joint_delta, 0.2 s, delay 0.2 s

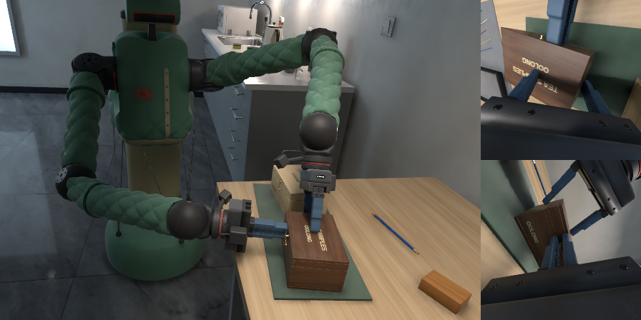R joints 63 5 -48 61 110 -38 30, 1030 223 70, 30 95 -4, 3 3 100, 9. L joints -61 146 48 76 113 -47 105, 1025 296 79, 43 -14 -89, -85 26 -45, 78. Torso joints 445. Camera 1600 -67 538, -86 27 -43, 27 96 8

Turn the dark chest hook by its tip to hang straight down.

R501487521474490434317498 L492505501491509487490497 T499
